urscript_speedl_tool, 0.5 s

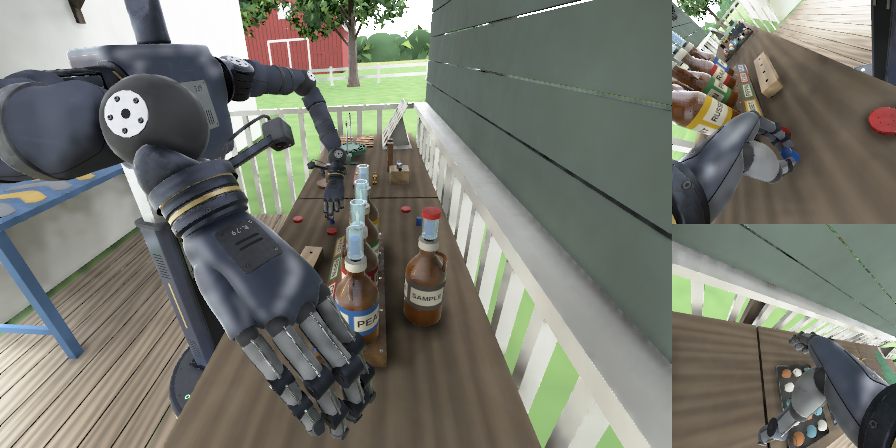R -51 236 192, 0 100 0, 76 0 -65, 96, tips 15 -26 115, 21 120 115, 4 120 116, -13 121 113, -28 116 93. L -50 539 1055, 1 100 0, 21 0 98, 13, tips 15 -33 124, 24 -60 126, 6 -62 125, -10 -41 61, -21 -40 55. Base. Camera 583, -3 48 88, 100 6 0

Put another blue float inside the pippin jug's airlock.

speedl(in_tool([0.000, 0.000, 0.000, 0.00, 0.00, 0.00]), a=5) # right
rq_move(0) # right
set_thumb([0.000, 0.000, 0.000]) # right
set_index([0.000, 0.000, 0.000]) # right
set_middle([0.000, 0.000, 0.000]) # right
set_ring([0.000, 0.000, 0.000]) # right
set_little([0.000, 0.000, 0.000]) # right
speedl(in_tool([-0.031, -0.053, -0.222, 0.00, 0.01, -0.15]), a=5) # left
rq_move(255) # left
set_thumb([0.000, 0.000, 0.000]) # left
set_index([0.000, 0.000, 0.000]) # left
set_middle([0.000, 0.000, 0.000]) # left
set_ring([0.000, 0.000, 0.000]) # left
set_little([0.000, 0.000, 0.000]) # left
set_base([0.000, 0.000, 0.000])
